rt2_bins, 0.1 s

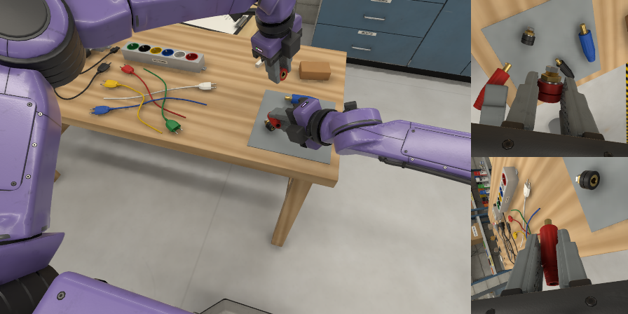R 562 42 132, 52 67 -53, -18 -52 -83, 20. L 632 63 209, 27 -14 -95, 83 -48 30, 27. Camera 120 20 576, 56 16 -81, 28 -96 0

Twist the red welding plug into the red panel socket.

0 128 121 134 145 138 126 254 128 128 128 128 128 128 255
